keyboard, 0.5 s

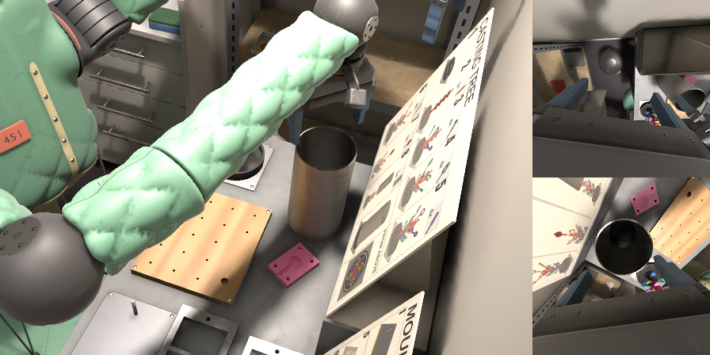R 131 681 698, 0 100 0, -90 0 -44, 110. L 328 577 856, 0 100 0, -58 0 -81, 110. Camera 899, 3 76 65, 100 -5 0

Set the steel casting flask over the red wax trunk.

R> d1 s18 L> w1
